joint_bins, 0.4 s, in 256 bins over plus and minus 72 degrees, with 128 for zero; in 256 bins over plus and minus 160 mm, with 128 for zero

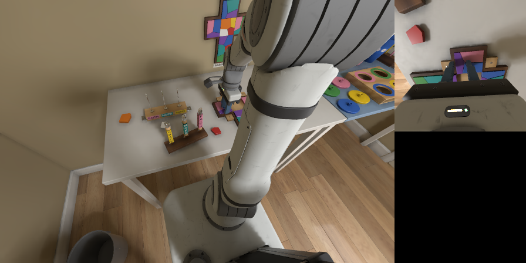R joints 21 4 128 0 48 -109, 402 -134 32, 0 0 -100, 100 -4 0, 29. Torso joints 307. Camera -8 128 527, 54 -18 -82, -31 -95 0

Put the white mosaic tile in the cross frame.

115 124 127 129 133 177 132 128
